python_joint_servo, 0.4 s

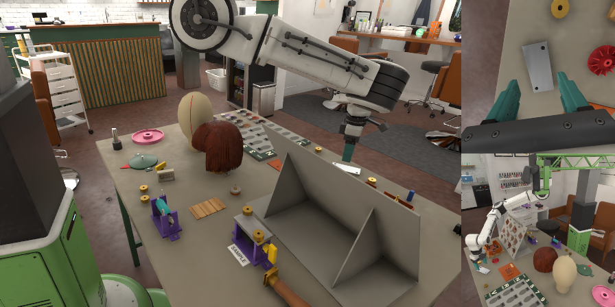R joints 22 72 -107 86 72 -73 -66, 869 156 65, 0 0 -100, -70 -71 0, 60. Torso joints 524. Base. Camera 220 -560 550, 24 84 -49, 96 -27 1
arm.servo_j([0.389, 1.248, -1.861, 1.506, 1.251, -1.278, -1.149])
arm.gripper.move(0.060)
torso.move(0.524)
base.move(0.000, 0.000, 0.000)

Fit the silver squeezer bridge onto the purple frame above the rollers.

arm.servo_j([0.386, 1.227, -1.873, 1.480, 1.236, -1.260, -1.165])
